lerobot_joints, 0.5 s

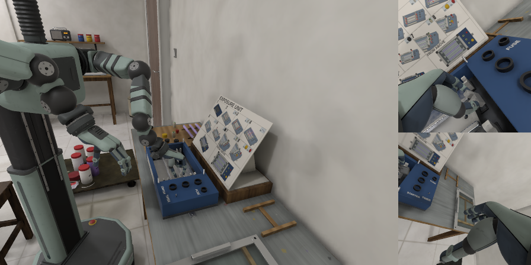R joints 138 56 37 134 51 24 -23, 443 -251 1058, 0 0 -100, 100 1 0, 81, tips 13 -8 104, 18 87 105, 3 87 105, -11 87 102. L joints 89 -10 41 74 54 31 38, 560 17 861, 20 -16 -97, -85 -52 -9, 12, tips 15 -21 105, 14 -54 106, 6 -38 53, -8 -36 47. Torso joints 837. Base. Camera 741 -670 1376, -14 90 -42, 98 17 4
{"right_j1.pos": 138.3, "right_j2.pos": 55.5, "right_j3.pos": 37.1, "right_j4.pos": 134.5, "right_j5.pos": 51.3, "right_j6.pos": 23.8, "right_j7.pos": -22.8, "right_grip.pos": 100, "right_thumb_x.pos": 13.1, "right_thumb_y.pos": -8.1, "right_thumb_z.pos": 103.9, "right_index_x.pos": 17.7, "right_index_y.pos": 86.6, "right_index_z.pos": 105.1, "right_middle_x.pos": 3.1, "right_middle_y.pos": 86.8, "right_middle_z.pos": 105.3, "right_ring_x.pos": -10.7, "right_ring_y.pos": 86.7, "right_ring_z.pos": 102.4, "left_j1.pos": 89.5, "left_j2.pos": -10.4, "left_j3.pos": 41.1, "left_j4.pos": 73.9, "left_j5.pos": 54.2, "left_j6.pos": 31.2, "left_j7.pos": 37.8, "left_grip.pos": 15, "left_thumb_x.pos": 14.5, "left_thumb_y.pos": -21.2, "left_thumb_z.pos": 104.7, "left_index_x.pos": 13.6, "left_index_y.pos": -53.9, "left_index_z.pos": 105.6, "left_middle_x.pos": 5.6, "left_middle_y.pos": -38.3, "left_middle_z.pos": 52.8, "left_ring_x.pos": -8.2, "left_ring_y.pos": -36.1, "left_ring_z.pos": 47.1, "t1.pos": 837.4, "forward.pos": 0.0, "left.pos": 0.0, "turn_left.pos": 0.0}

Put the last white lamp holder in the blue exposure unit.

{"right_j1.pos": 138.3, "right_j2.pos": 55.6, "right_j3.pos": 37.1, "right_j4.pos": 134.5, "right_j5.pos": 51.4, "right_j6.pos": 23.8, "right_j7.pos": -22.8, "right_grip.pos": 100, "right_thumb_x.pos": 13.0, "right_thumb_y.pos": -8.2, "right_thumb_z.pos": 103.9, "right_index_x.pos": 17.7, "right_index_y.pos": 86.7, "right_index_z.pos": 105.4, "right_middle_x.pos": 3.1, "right_middle_y.pos": 87.8, "right_middle_z.pos": 105.3, "right_ring_x.pos": -10.7, "right_ring_y.pos": 86.6, "right_ring_z.pos": 102.3, "left_j1.pos": 89.1, "left_j2.pos": -10.8, "left_j3.pos": 40.3, "left_j4.pos": 74.3, "left_j5.pos": 54.3, "left_j6.pos": 32.3, "left_j7.pos": 37.7, "left_grip.pos": 0, "left_thumb_x.pos": 14.8, "left_thumb_y.pos": -43.2, "left_thumb_z.pos": 97.7, "left_index_x.pos": 16.3, "left_index_y.pos": -33.9, "left_index_z.pos": 97.7, "left_middle_x.pos": 5.6, "left_middle_y.pos": -37.5, "left_middle_z.pos": 53.3, "left_ring_x.pos": -8.2, "left_ring_y.pos": -36.1, "left_ring_z.pos": 47.1, "t1.pos": 837.4, "forward.pos": 0.0, "left.pos": 0.1, "turn_left.pos": 0.0}
